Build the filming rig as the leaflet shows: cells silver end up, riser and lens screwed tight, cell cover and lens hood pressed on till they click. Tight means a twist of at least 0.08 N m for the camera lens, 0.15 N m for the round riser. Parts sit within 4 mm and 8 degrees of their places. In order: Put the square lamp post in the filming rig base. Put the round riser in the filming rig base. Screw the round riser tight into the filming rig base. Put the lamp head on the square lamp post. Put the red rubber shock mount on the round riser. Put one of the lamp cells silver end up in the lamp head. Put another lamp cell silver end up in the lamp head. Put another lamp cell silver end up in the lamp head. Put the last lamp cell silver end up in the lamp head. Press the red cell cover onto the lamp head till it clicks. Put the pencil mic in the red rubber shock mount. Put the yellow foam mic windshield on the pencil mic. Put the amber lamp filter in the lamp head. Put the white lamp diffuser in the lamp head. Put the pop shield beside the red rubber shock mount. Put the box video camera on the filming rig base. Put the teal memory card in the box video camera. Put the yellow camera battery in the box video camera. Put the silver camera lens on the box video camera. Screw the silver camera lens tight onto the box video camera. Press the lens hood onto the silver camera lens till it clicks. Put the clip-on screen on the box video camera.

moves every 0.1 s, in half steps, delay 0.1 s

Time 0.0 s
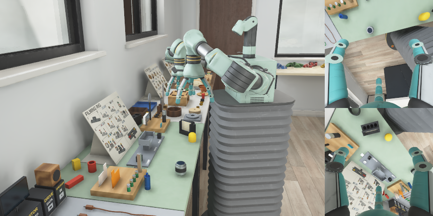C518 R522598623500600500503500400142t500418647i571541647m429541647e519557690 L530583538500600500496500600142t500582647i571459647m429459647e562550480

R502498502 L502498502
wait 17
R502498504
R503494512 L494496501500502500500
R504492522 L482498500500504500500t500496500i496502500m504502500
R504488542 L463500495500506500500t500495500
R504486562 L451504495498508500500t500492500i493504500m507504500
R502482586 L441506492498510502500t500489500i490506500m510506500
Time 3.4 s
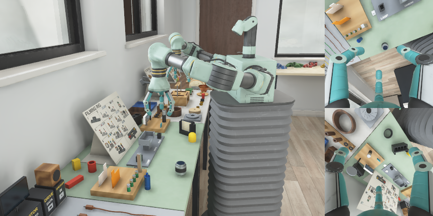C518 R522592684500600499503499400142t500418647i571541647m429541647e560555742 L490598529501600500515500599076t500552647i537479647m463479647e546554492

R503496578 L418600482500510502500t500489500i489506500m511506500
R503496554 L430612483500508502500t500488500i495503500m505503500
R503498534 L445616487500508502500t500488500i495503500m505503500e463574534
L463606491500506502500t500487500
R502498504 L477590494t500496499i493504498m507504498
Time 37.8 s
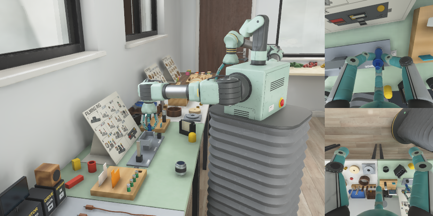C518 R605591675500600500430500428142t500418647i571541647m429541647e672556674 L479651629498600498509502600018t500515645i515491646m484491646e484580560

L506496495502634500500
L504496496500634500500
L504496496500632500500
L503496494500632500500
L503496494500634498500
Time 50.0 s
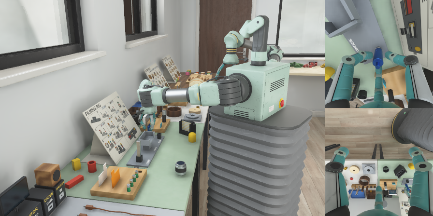C518 R605591675500600500430500428142t500418647i571541647m429541647e672556674 L478652629501600499400501490034t500525647i521488646m478487647e484589558

L502498496500392500500
L502496496500418500500t500496500i498502501m504503500
L502498496500452500500t500495500i497502501m505503500
Lt500495500i496502500m505503500
Lt500495500i495503500m505503500
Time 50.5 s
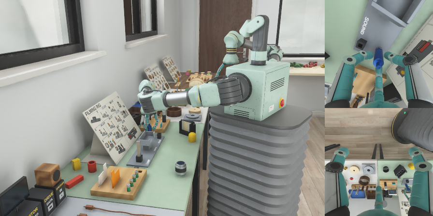C518 R605591675500600500430500428142t500418647i571541647m429541647e672556674 L479652628502600500430501428027t500521647i519489647m482490647e485593558

Lt500495500i495503500m501500500
Lt500495500i495503500m500500499
Lt500495497i493504496m509505495
Lt500486492i482511488m522513487
Lt500482489i476514483m527516483
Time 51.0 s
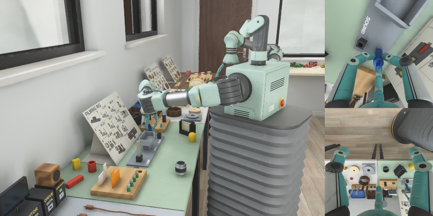C518 R605591675500600500430500428142t500418647i571541647m429541647e672556674 L479652628502600500430501428020t500516646i515491647m483490647e485593558

Lt500483491i477513485m525515484
Lm525514485
Li477512485
L500496496500504500500
L500496496500524500500
L500496498500550500500
L500496498500586500500
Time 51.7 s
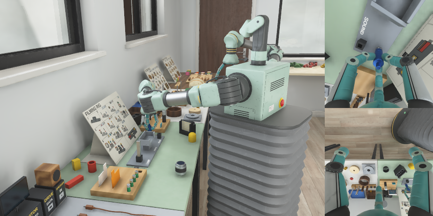C518 R605591675500600500430500428142t500418647i571541647m429541647e672556674 L478652628502600499421501439019t500516646i515491646m484491646e484592558

L500496498500614500500
L500496500500630500500
L500496500500632500500t500481489i474514482m528515482
L500496500500634500500t500479487i471515479m530517479
L502496500500634500500t500476486i469517476m533518476e505486512
